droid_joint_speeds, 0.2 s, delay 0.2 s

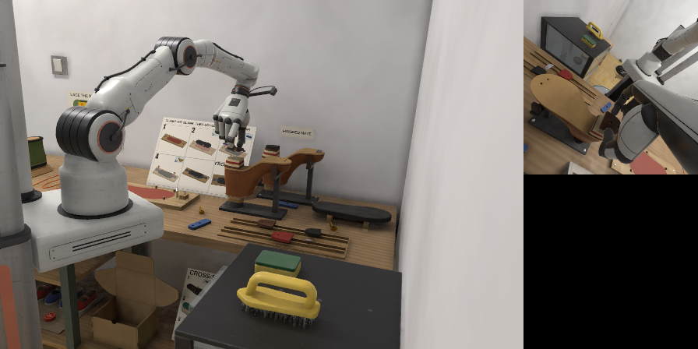R joints -19 54 49 -65 147 110, 634 157 219, 0 1 -100, -87 -49 -1, 21, tips 24 38 155, 24 97 157, 9 64 88, -14 61 79, -31 59 72. Torso joints 579. Base. Camera -328 -963 577, 67 69 -29, 72 -69 5

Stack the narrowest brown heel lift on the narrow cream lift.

[0.00, 0.00, 0.00, 0.00, 0.00, 0.00, 0.96, 0.000, 0.000, 0.000, 0.000, 0.000, 0.000, 0.000, 0.000, 0.000, 0.000, 0.000, 0.000, 0.000, 0.000, 0.000, 0.000, 0.000, 0.000, 0.00]
